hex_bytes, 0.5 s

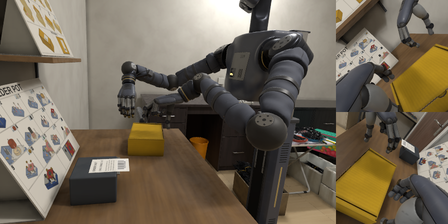R -150 232 963, 8 100 0, 4 0 -100, 44, tips 15 16 125, 21 75 125, 4 76 125, -13 76 122, -27 76 109. L -28 223 811, -28 96 -1, 96 28 -7, 74, tips 15 -2 126, 24 -91 125, 6 -93 125, -10 -40 66, -21 -39 60. Base. Camera 1133, 1 22 98, 100 -5 0

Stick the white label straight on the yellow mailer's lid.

9786A47A67E576C807AEA8018357FF8008248008018008008007F58017FF7D380133682F852C377286C88938027678038018937FD7FF8867F9800800800800800800800800800
